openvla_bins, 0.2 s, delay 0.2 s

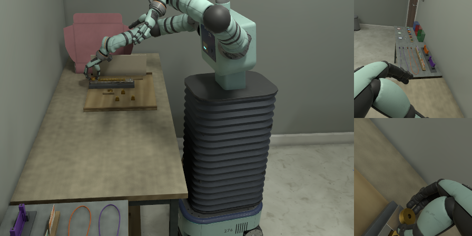R -445 -213 2125, -2 89 46, -99 4 -12, 27, tips 12 19 104, 17 59 105, 3 59 105. L -160 -308 1462, -79 56 25, -23 -65 72, 81, tips 13 10 103, 18 -89 104, 3 -89 105. Base. Camera 860, 2 -89 -46

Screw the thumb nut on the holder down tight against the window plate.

128 127 128 130 61 94 85 128 129 128 128 127 128 128 127 128 128 128 128 128 128 128 255 128 128 128 128 128 128 128 128 128 128 128 128
